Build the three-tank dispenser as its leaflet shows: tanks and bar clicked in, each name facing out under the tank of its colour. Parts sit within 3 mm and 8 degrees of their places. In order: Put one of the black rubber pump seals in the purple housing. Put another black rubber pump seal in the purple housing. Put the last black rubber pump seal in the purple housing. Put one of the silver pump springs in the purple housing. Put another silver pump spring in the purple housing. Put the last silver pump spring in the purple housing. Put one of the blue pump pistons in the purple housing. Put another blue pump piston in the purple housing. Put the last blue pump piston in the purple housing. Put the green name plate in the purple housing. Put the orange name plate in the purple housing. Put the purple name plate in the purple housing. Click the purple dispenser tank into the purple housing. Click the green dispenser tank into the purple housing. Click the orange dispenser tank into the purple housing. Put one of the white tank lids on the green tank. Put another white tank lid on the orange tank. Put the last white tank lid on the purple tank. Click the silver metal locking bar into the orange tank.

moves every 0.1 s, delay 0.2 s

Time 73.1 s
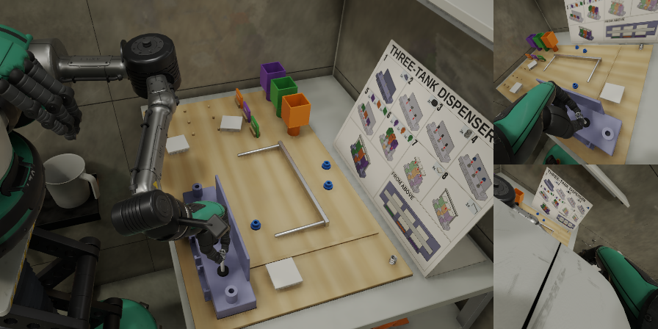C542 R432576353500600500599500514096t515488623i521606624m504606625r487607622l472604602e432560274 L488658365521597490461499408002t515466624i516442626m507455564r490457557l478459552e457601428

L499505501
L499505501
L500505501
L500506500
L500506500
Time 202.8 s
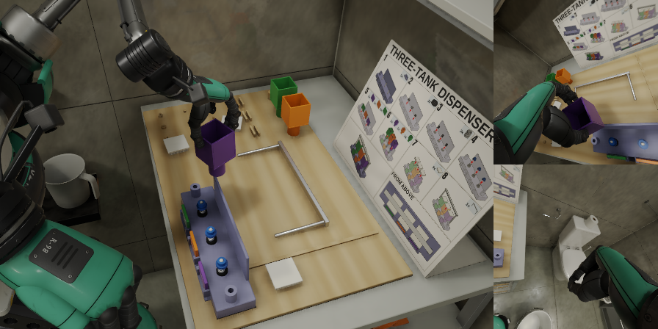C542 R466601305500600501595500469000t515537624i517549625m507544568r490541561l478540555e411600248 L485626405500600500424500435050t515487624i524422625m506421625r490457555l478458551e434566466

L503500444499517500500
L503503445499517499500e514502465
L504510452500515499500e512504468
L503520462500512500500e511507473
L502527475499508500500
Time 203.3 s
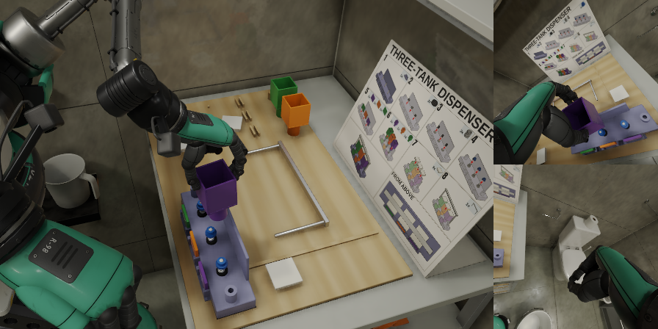C542 R466601305500600500595500469000t515537624i517549625m507544568r490541561l478540555e411600248 L487626376500600500409500459050t515487624i524422625m506421625r490457555l478458551e443565448

L501527488
L501521497
L500510500
Rt500502498
Ri500502500
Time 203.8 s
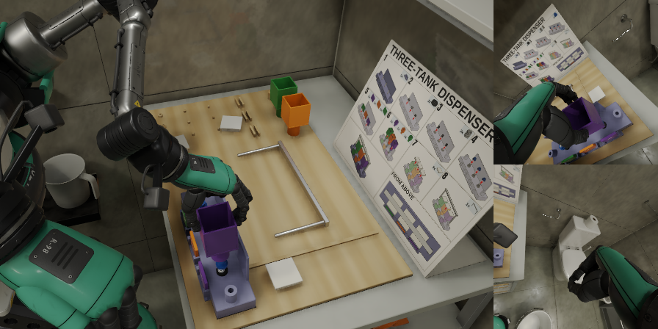C542 R466601305500600501595500469000t515537624i517549625m507544568r490541561l478540555e411600248 L488637365500600500404500471050t515487624i524422625m506421625r490457555l478458551e447570440

hold
hold
L501502501
L501504500500499501500
L501505500
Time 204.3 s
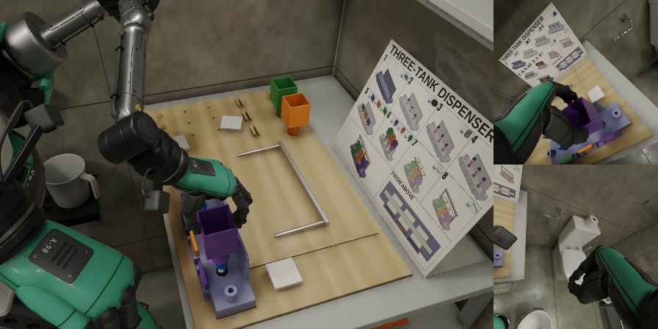C542 R466601305500600501595500469000t515537622i517548625m507544568r490541561l478540555e411600248 L488638365501600500404500471050t515487624i524422625m506421625r490457555l478458551e447570440

Rt501503500 L501505500499499501500
L501505501499499501500
L501505501
L501505500
L500505500
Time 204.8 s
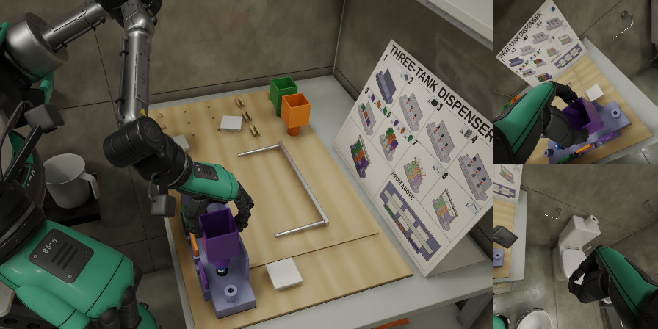C542 R466601305500600501595500469000t515537623i517549625m507544568r490541561l478540555e411600248 L488641365499600499405499469050t515487624i524422625m506421625r490457555l478458551e448572439

L500505500500499500500
L500505500
L500505500
L500505500
L499505500
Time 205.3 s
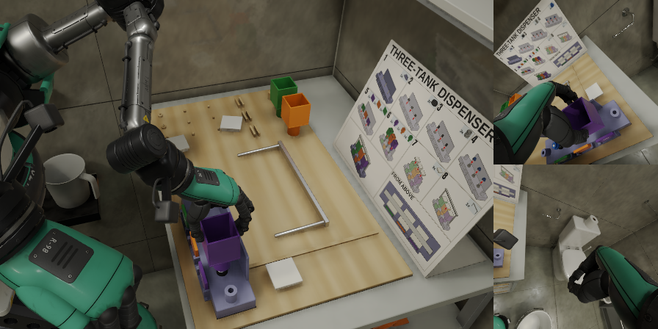C542 R466601305500600501595500469000t515537623i517549625m507544568r490541561l478540555e411600248 L488644365499600499405498468050t515487624i524422625m506421625r490457555l478458551e449573439

L499506500
L500506500
L500506500
L500505500
L500505500
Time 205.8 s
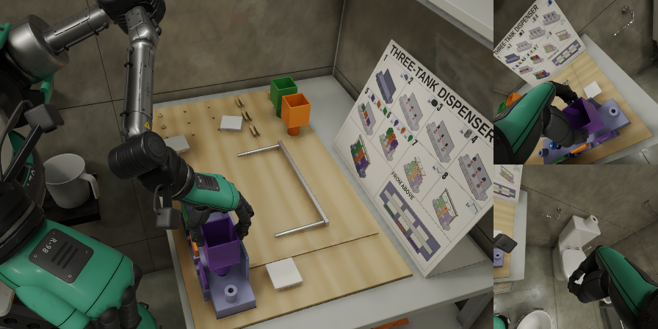C542 R466601305500600501595500469000t515537623i517549625m507544568r490541561l478540555e411600248 L488647365499600499405498468050t515487624i524422625m506421625r490457555l478458551e450574438

L500505500
L500505500
L499505500e500499498
L500505500
L499504500
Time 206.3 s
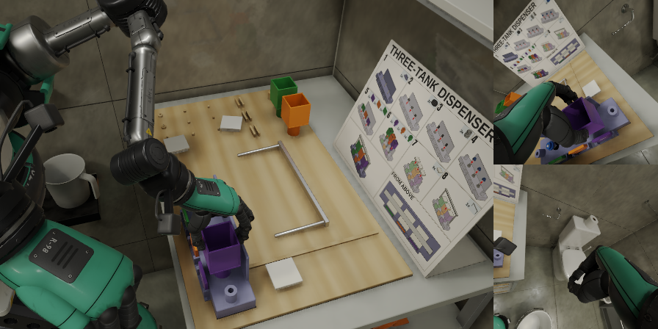C542 R466601305500600501595500469000t515537623i517549625m507544568r490541561l478540555e411600248 L488649365499600499405498468050t515487624i524422625m506421625r490457555l478458551e450576438

hold
L500499500
hold
R500499500
hold
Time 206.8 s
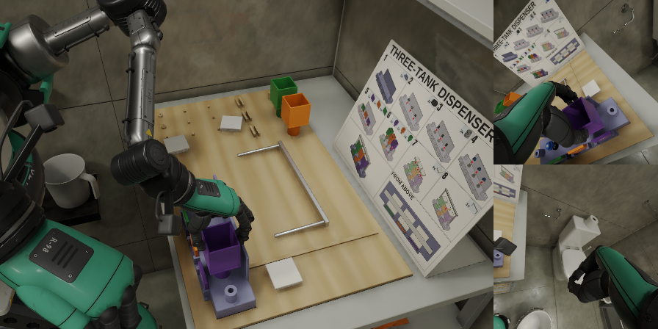C542 R466601305500600501595500469000t515537623i517549625m507544568r490541561l478540555e411600248 L488650365498600499405498468050t515487624i524421625m506421625r490457555l478458551e450575438

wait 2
Lt501488499i500506500m499506499
Lt501500500i500500501m500501500
Lt500501500i500499500m500499500
Lt500501500i500499500m500498500
Lt500502500i500498499m500498500
Lt500502500i500497500m500497500
Lt500507500i500493500m500493500r500501504l501502502
Lt500505500l500501503
Lt500503500r500502507l501502506
Lr500501504l500501504
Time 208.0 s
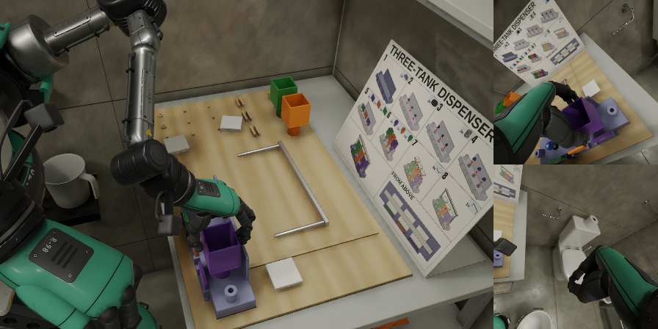C542 R466601305500600501595500469000t515537623i517549625m507544568r490541561l478540555e411599248 L488650365499600499405498468063t515493625i524415626m506415626r490458557l478459552e450575438

L499497500
L499491500r500500502l500500502
L501481502
L503469505500501500500r500500502
L510465514500502500500r500500502l500500501
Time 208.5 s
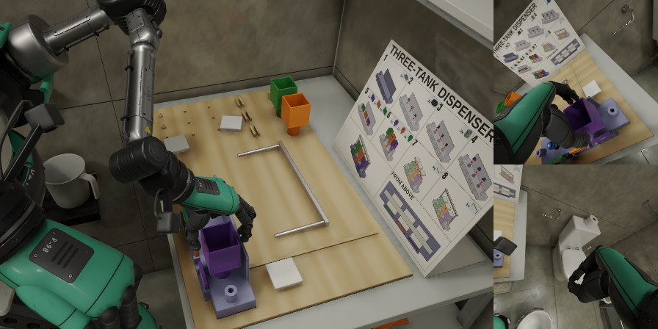C542 R466601305500600501595500469000t515537623i517549625m507544568r490541561l478540555e411599248 L488647365499600499405498468067t515495624i524412626m506412626r490459563l478460557e450575438

L520469529500504500500e489490528
L529480541500505500500
L533490547500505500500r500500501l501500501
L534497548500505500500l501501501
L534499549501506500500
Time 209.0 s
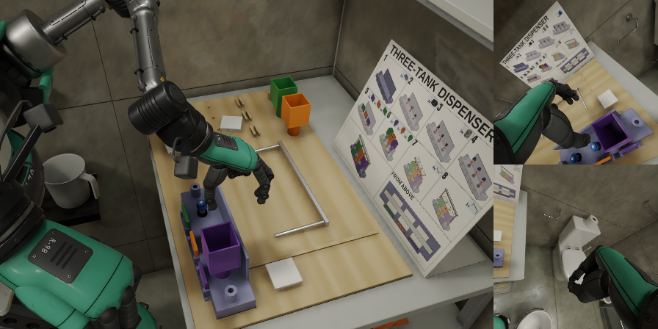C542 R466601305500600501595500469000t515537623i517549625m507544568r490541561l478540555e411599248 L497634377499600499404498474067t515495624i524412626m506412626r490459565l478460559e445570449

L534499549501506500500e489510531
L534499549500506499500e489509527
L534499548500506499500
L534499548500506499500
L535499548500505500500
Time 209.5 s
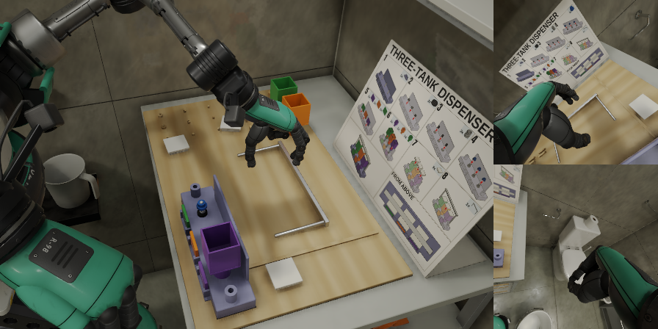C542 R466601305500600501595500469000t515537623i517549625m507544568r490541561l478540555e411599248 L514633401498600499401498484067t515495624i524412626m506412626r490460566l479461560e441576466

L535498548500505500500
Ri500501500 L534500548500506500500e497510509
L533502547501506499500
L527508538501504499500
L517516524500503499500
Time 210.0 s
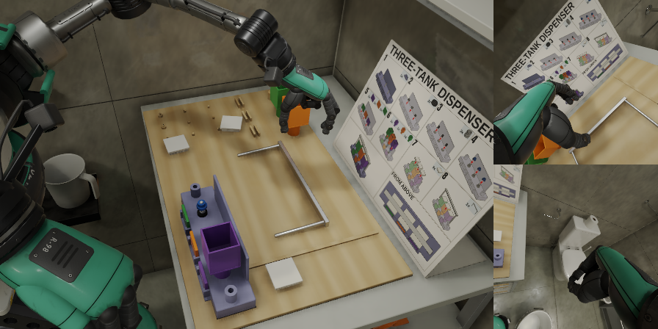C542 R466601305500600501595500469000t515537623i517549625m507544568r490541561l478540555e411599248 L531633425498600499400498494067t515495624i524412626m506412626r490460566l479461560e438582473

L507518510
L502510503
hold
hold
Ri500502500
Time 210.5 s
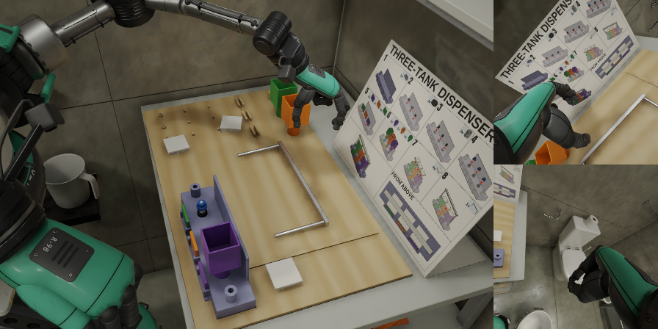C542 R466601305500600501595500469000t515537623i518549625m507544568r490541561l478540555e411600248 L538639434499600499400499498067t515495624i524412626m506412626r490460566l479461560e439587475

L500500500 B500500501
B499498510
B497495527
B494492546
B492489559
B492488566
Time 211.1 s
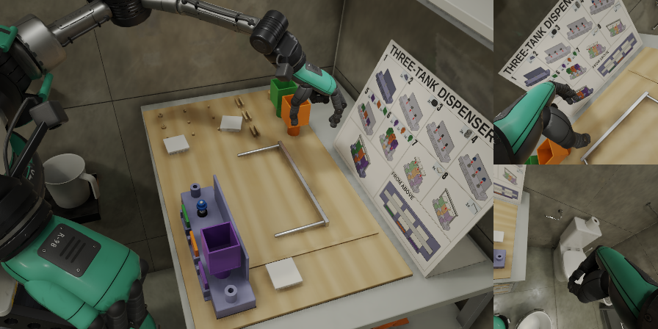C542 R468601307500600501596500472000t515537623i518549625m507544568r490541561l478540555e415600248 L536639438499600499400499495067t515495624i524412626m506412626r490460566l479461560e435587475

B492488566
B493490558
B495492543
B498496524
hold
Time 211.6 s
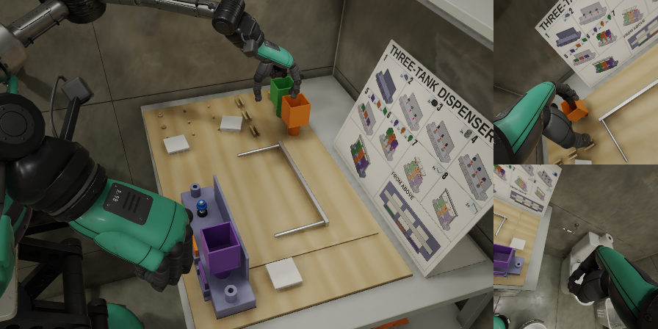C542 R477601321500600501600500492000t515537623i518549625m507544568r490541561l478540555e437600253 L516639463500600499404499474067t515495624i524412626m506412626r490460566l479461560e410587479

hold
hold
hold
hold
Rt500502499 L504501509i500499500
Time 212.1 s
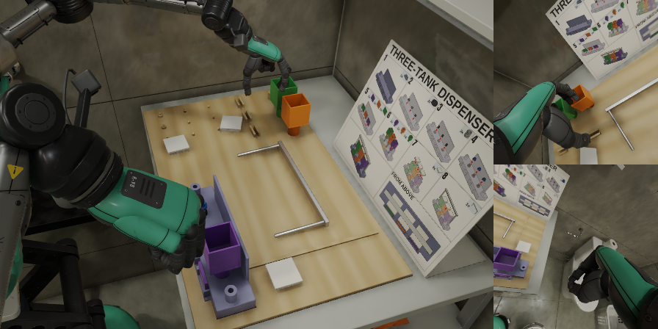C542 R479601324500600501600500497000t515537623i518549625m507544568r490541561l478540555e442600254 L511639468500600499405499470067t515495624i524412626m506412626r490460566l479461560e405587479

L510502521
L515504533
L518504539
L520505542
L521505543500499500500
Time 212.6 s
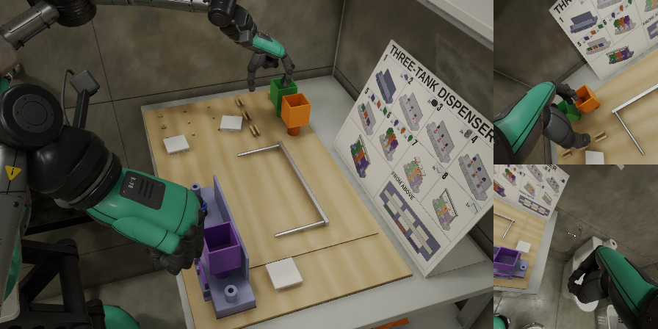C542 R478601324500600501600500497000t515537623i518549625m507544568r490541561l478540555e442600254 L515640475499600499405499470068t515495624i524412626m506412626r490460566l479461560e407589478

L519508540
L516512535
L511517523501500500500
L506519512
L502513504
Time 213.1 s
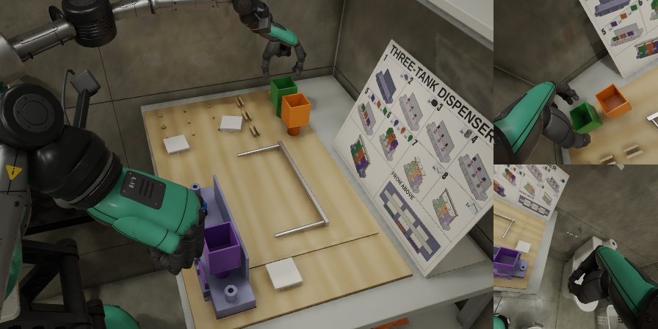C542 R478601324500600501600500497000t515537623i518549625m507544568r490541561l478540555e442600254 L524643495499600498405499469068t515495624i524412626m506412626r490460566l479461560e420597468

hold
Rt501503499
hold
hold
L501505500500501499500
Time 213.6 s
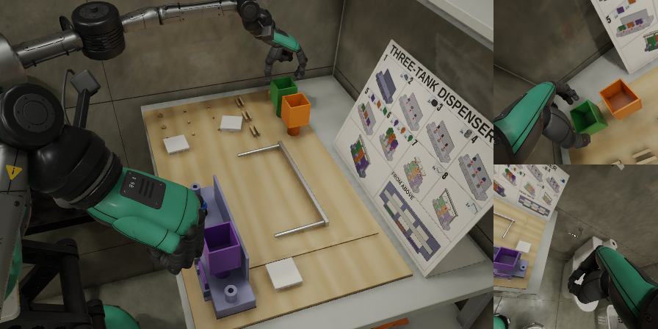C542 R478601324500600501600500497000t515537623i518549625m507544568r490541561l478540555e442600254 L526648498499600499405499469068t515495624i524412626m506412626r490460566l479461560e423601464

L502510501
L501513501500501499500
L501512500
L500512500
L500512500
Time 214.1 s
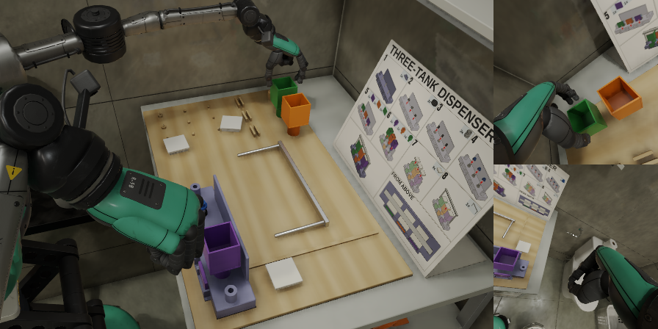C542 R478601324500600501600500497000t515537623i518549625m507544568r490541561l478540555e442600254 L526652498500600499404500470068t515495624i524412626m506412626r490460566l479461560e424603464

L500508500
L500503500
hold
hold
hold
hold
